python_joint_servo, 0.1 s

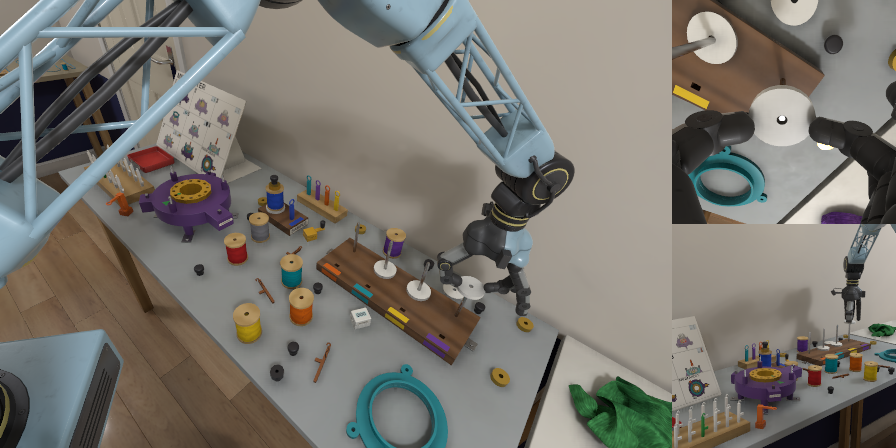R joints 59 49 -24 85 24 51 23, 256 -739 132, 0 0 -100, -41 -91 0, 44, tips 0 -36 159, 30 95 176, 0 31 160, -30 95 176. Torso joints 513. Base. Camera -113 -321 645, 75 -22 -63, -22 -97 8
arm.servo_j([1.038, 0.859, -0.426, 1.487, 0.413, 0.888, 0.400])
arm.gripper.move(0.044)
arm.move_thumb(0.000, -0.036, 0.159)
arm.move_index(0.030, 0.095, 0.176)
arm.move_middle(0.000, 0.031, 0.160)
arm.move_ring(-0.030, 0.095, 0.176)
torso.move(0.513)
base.move(0.000, 0.000, 0.000)

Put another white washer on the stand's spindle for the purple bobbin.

arm.servo_j([1.039, 0.862, -0.425, 1.487, 0.414, 0.885, 0.399])
arm.gripper.move(0.029)
arm.move_thumb(0.000, -0.029, 0.156)
arm.move_index(0.030, 0.096, 0.176)
arm.move_middle(0.000, 0.019, 0.156)
